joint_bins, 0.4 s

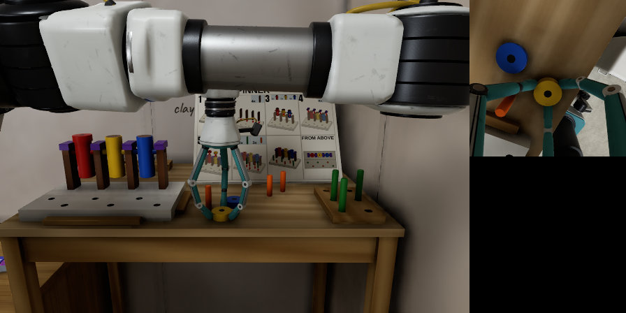R joints 114 96 -109 132 -92 91 36, 309 -356 15, 0 0 -100, -100 0 0, 37, tips 0 -25 198, 21 13 199, -22 13 199. Torso joints 280. Camera -298 -439 287, 97 9 -24, 9 -100 -1

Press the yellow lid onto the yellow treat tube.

133 123 140 127 141 142 131 33 128 128 128 128 128 128 128 128 128 128
